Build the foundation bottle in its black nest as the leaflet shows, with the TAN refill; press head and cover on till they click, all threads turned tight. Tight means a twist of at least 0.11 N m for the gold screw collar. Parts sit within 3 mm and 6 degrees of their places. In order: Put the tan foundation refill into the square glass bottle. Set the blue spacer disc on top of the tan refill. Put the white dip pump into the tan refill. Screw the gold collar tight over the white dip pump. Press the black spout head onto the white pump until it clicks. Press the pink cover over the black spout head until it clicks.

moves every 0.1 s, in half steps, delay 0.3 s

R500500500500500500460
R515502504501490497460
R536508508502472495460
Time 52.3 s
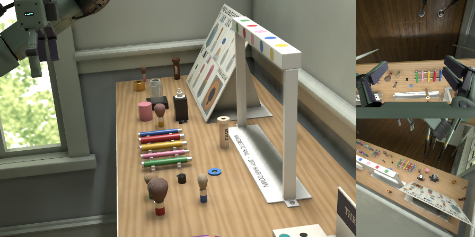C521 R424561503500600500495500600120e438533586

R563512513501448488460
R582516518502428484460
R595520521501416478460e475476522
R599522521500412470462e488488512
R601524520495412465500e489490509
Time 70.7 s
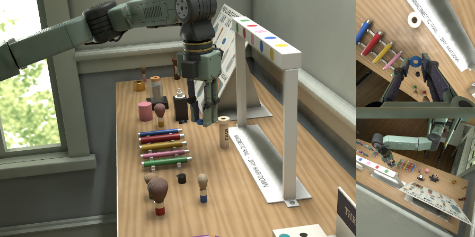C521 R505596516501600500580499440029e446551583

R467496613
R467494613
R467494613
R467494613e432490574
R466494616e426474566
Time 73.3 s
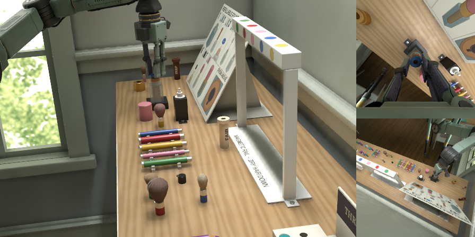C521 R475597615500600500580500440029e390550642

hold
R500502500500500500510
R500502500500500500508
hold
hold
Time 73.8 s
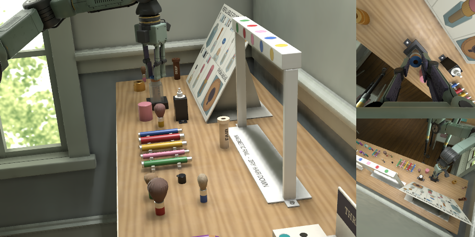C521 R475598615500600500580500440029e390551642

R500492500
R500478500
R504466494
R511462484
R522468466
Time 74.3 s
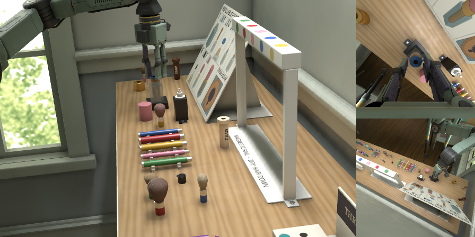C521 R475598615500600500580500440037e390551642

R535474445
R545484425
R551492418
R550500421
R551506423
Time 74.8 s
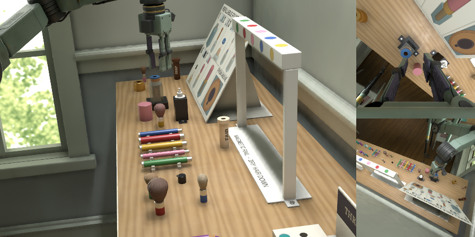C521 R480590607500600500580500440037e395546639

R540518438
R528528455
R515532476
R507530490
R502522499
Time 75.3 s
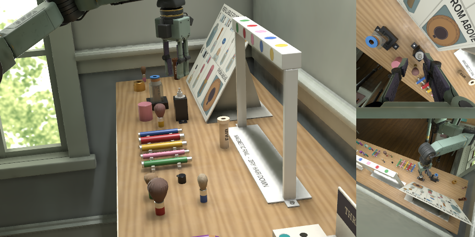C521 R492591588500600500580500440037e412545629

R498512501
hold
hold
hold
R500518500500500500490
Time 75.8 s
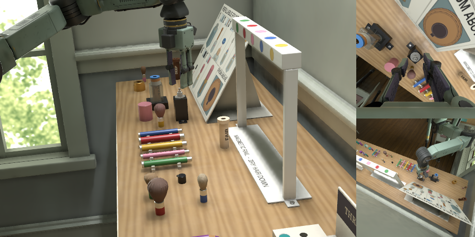C521 R493597586500600500580500440037e414548628

R498534501
R498540501
R500530500
R500518500
hold
hold
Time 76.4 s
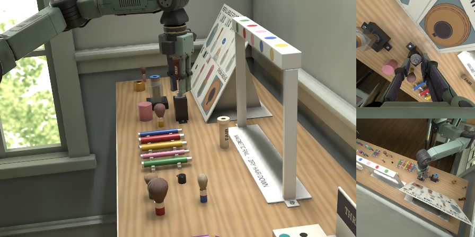C521 R493602586500600500580500440027e414550629

R500498500500500500483
hold
hold
hold
hold
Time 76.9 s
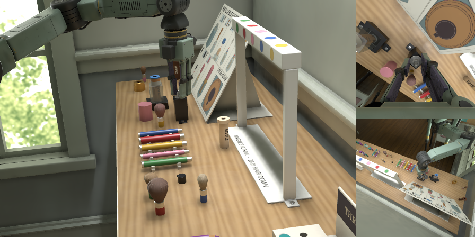C521 R493604586500600500580500440025e414551629

hold
hold
hold
R500474500
R500446500
R500422500
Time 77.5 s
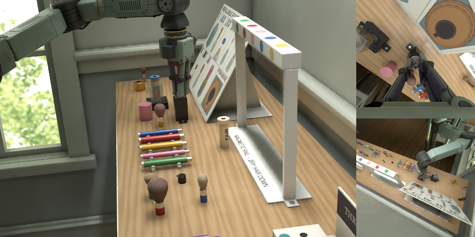C521 R493604586500600500580500440014e414551629

R498416501
R493422510e496470491
R486430524
R473442547
R460452566
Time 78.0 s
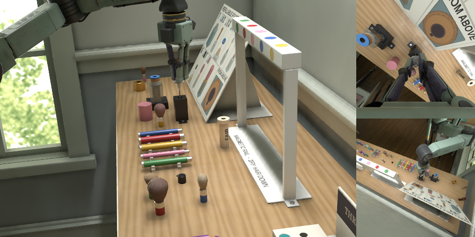C521 R493591586500600500580500440014e414544627

R451464577
R449474582
R452484579501502502500
R456494572
R465508555
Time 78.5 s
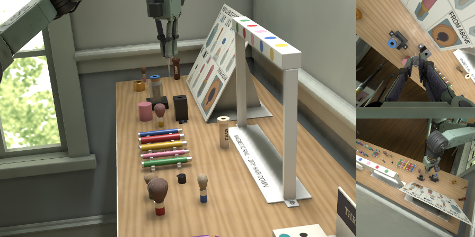C521 R485576599501600500580500440014e404539631

R477522537
R490526517
R498522505
R500512500
hold
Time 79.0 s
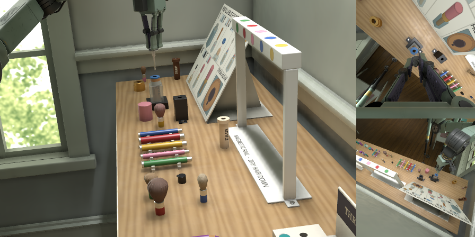C521 R475576615500600500579500439014e392541638

hold
hold
R500504500
R502508499
R500514500
R500520500
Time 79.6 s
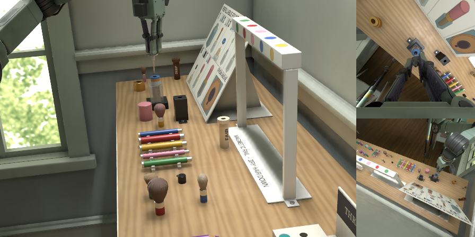C521 R475579615500600500579500439014e391542639

R500532500
R500540500
R500550500
R500552500
R500546500
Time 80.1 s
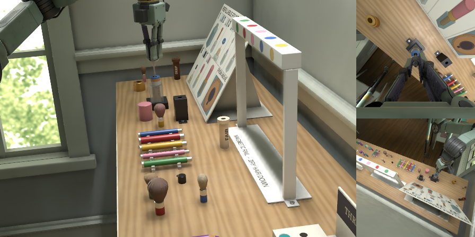C521 R475585615500600500579500439014e391544639

R500538500
R500522500
hold
hold
R500502500500500500510
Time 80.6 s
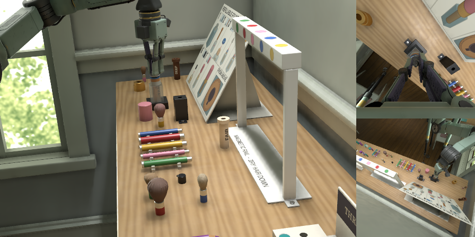C521 R475596615500600500579500439014e390549641

R500502500500500500508
hold
hold
R500494500500500500538
R500472500e503494497
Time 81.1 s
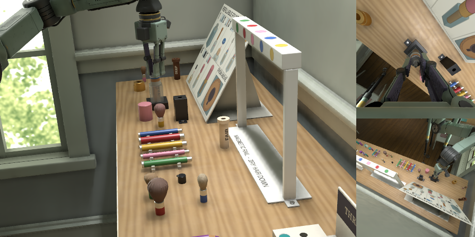C521 R475596615500600500579500439023e390550642

R499452503
R495450518500496500500
R487466539500492500500
R477488567500486500500
R469504586500482500500
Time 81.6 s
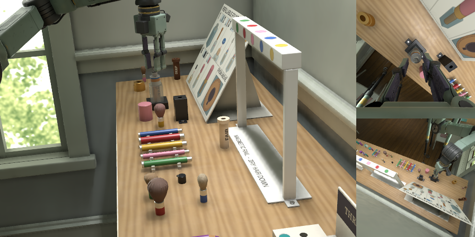C521 R475590616500600500579500439038e390549641

R464516601500480500500
R464522601500480500500
R463528604500480500500
R466532601502482499500
R466544596502482499500
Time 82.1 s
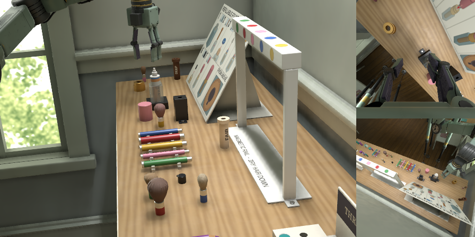C521 R468589635500600500587500451060e381548643

R469556588500480500500
R478564563500484500500
R486568541503488501500
R495556518503494501500
R498538505
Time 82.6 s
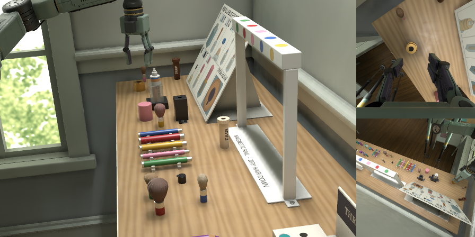C521 R459600659500600499594499467060e371553647

R500518500
hold
hold
hold
R499514498500500500492
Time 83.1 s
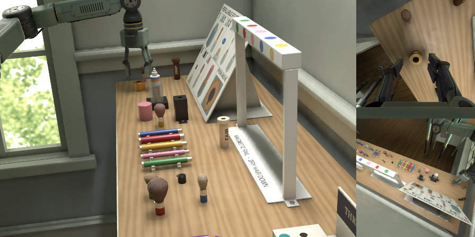C521 R458611663500600500595500470061e369559648

R498528495
R498536496
R499534498
R500528500e499520503
R500524500e499520503
R502514499
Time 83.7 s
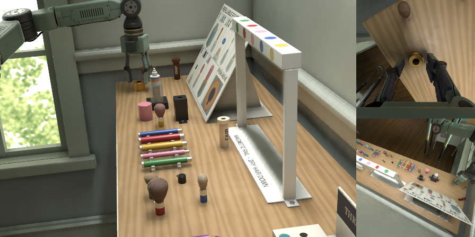C521 R458616662500600500595500470052e369561648

hold
hold
R498500501500500500480
hold
hold
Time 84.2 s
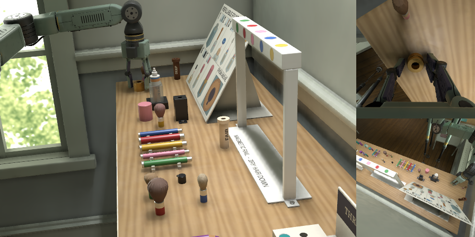C521 R458620662500600500595500470052e369565649

hold
hold
hold
R500500500500500500493
R500500500500500500504
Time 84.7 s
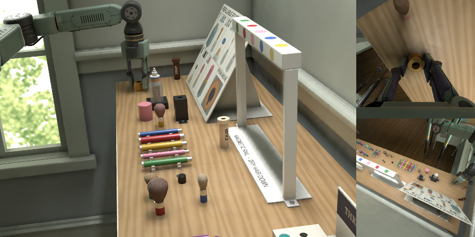C521 R458620662500600500595500470039e368565649

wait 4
R500486500
R501470497
R502442495500496500500
R506420489500492500500
R510406474500486500500
R514408459500482500500
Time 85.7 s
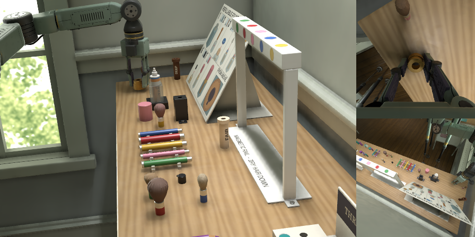C521 R458617662500600500595500470038e369563649

R521418440500480500500
R526432427498482501500
R532446415498482501500
R532458409498480501500
R534468404500480500500
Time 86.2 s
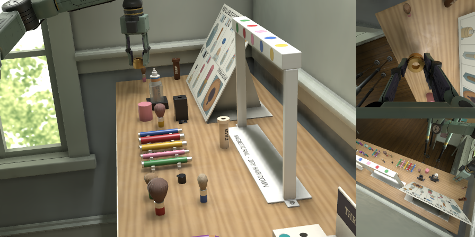C521 R461596654500600501598500482038e372552646

R534476404500480500500
R536482403499480498500
R532490411497480499500
R525504429498484501500e536498488
R517518451500488500500
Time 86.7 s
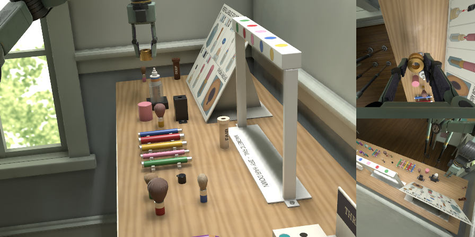C521 R469585631500600501600500499038e382543642

R509530476
R502536490
R500536500
R500532500
R500518500
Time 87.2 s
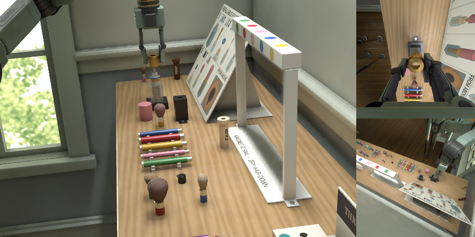C521 R475587615500600501599500512038e389542639

hold
hold
hold
R499504503500488500500
R499506503500474500500
R499506503500450500500
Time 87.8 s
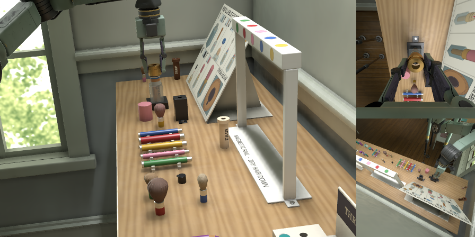C521 R475594615500600501599500512038e389545640

R498506501500440500500
R498506501500486500500
R500506500500544500500
R500506500500578500500
R500508500500574500500
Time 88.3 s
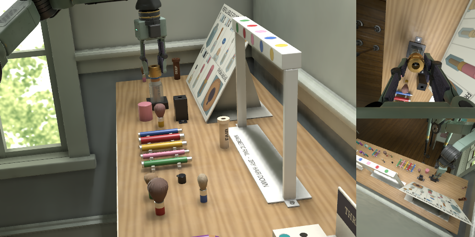C521 R475595615500600501591500540038e388543640

R500510500500520500500
R501512502500464500500e500502500
R501508502500456500500
R500500500500480500500
hold
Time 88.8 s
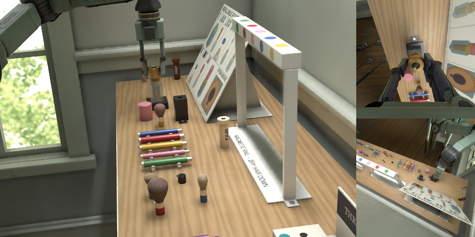C521 R475596615500600500600500502038e389546641

hold
R500506500500512500500
R500512500500514500500
R500512500500482500500
R500508500500440500500
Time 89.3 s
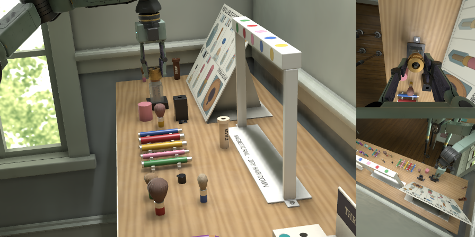C521 R475597615500600500598500522038e388546641

R497506499500416500500
R497506499500416500500
R500504500500444500500
hold
hold
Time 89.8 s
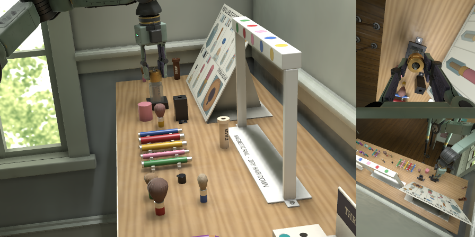C521 R475599615500600501588500548038e388544640

R500500500500500500500
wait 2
R500504500
R500506500500508500500
R500506500500546500500
R500502500500588500500e507532510
R500504500500614500500
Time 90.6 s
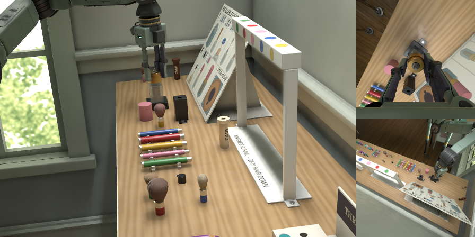C521 R475599615500600501573500568038e388542640

R500504500500620500500
R500502500500620500500
R500502500500618500500
R500502500500620500500
R499502498500620500500
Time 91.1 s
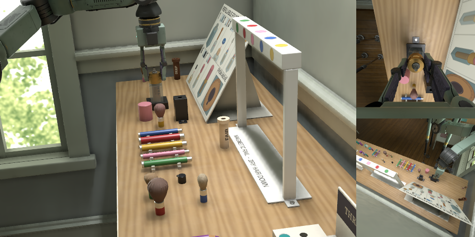C521 R475600615500600500600500503038e389548642

R499502498500618500500
R499502498501616502500e503508501
R499502498501618502500e504498498
R500502500501620502500
R498502501499618503500
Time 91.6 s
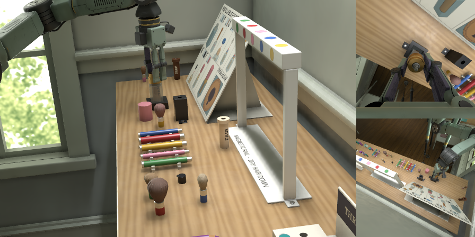C521 R475600615501600500553500415038e389554643

R498502501499620503500e500500500
R499502498500618500500e495484498
R499502498500618500500
R500502500500616500500
R500502500501616502500e504498498
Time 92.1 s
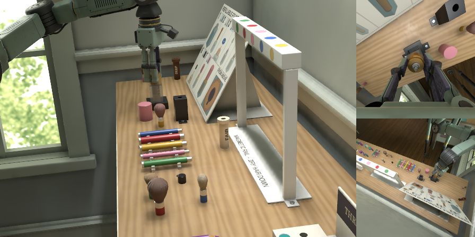C521 R475600615500600500453500412038e390555643

R500502500501618502500e499492498
R500502500500618500500
R498502501500620500500
R500502500500618500500e497492499
R500502500501618502500
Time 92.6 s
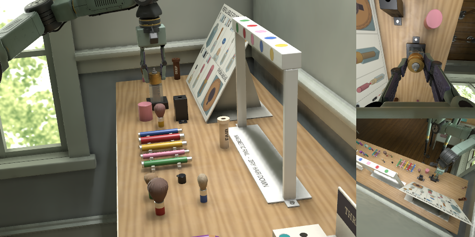C521 R475600615500600500400500495038e390554643

R500502500501618502500
R500500500500620500500
R500500500500612500500
R500500500500572500500
R500500500500528500500
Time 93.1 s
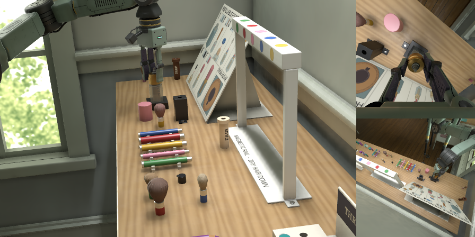C521 R475600615500600500446500584038e390555643

hold
hold
R500500500500500500510
R500500500500500500509
hold
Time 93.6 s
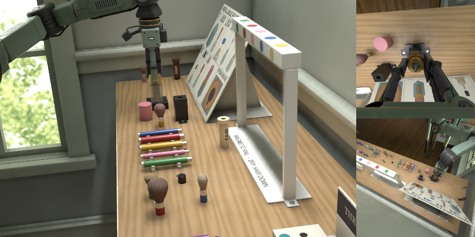C521 R475600615500600500496500600038e391558643

hold
R500500500500494500500
R500500500500456500500
R500500500500416500500
R500500500500394500500
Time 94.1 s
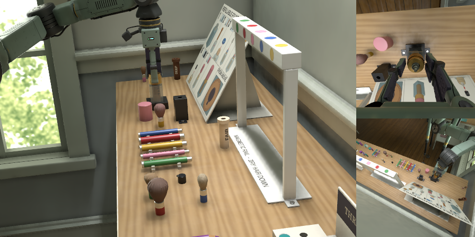C521 R475600615500600500495500600047e391558643

R500500500500388500500
R500500500500388500500e494474496
R500500500500386500500
R500498500500388500500
R501498502500388500500
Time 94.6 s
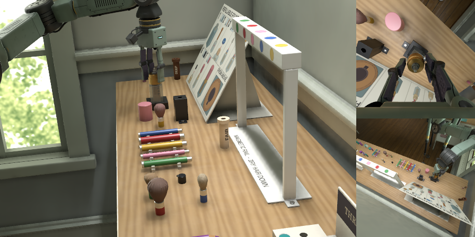C521 R475601615500600500426500567047e390555643

R500500500499390498500
R500500500499386498500
R500500500500386500500
R498500501500388500500
R500500500500388500500e496484495
